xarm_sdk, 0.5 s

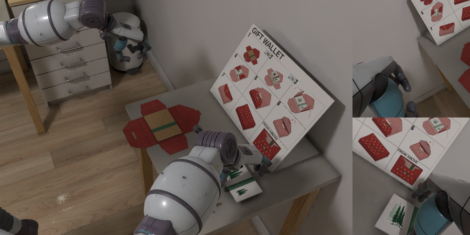R 802 -22 865, -1 -1 -100, 97 24 -1, 115, tips 21 -10 153, 30 126 155, 5 126 154. L 541 514 929, 0 -1 -100, -96 -27 0, 12, tips 25 -35 133, 26 -81 135, 8 -54 93. Camera 491 -621 1820, 13 67 -73, 98 -18 0
right.set_servo_cartesian([802.3, -22.4, 865.3, -179.4, 0.2, 103.6])
right.set_gripper_position(820)
right.move_thumb(21.2, -9.7, 152.9)
right.move_index(29.7, 125.5, 154.6)
right.move_middle(5.3, 125.5, 154.2)
left.set_servo_cartesian([541.4, 513.7, 928.9, 179.8, -0.4, -74.5])
left.set_gripper_position(87)
left.move_thumb(24.5, -34.9, 133.3)
left.move_index(26.2, -80.8, 135.4)
left.move_middle(8.4, -54.2, 92.8)

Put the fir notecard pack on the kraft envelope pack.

right.set_servo_cartesian([801.2, -22.5, 847.8, -179.4, 0.1, 103.6])
right.set_gripper_position(816)
right.move_thumb(21.3, -9.5, 153.0)
right.move_index(29.6, 125.1, 154.7)
right.move_middle(5.4, 125.7, 154.2)
left.set_servo_cartesian([541.5, 513.5, 929.0, 179.9, -0.4, -74.6])
left.move_thumb(24.5, -35.1, 134.1)
left.move_index(26.3, -81.1, 135.3)
left.move_middle(8.4, -54.2, 92.9)
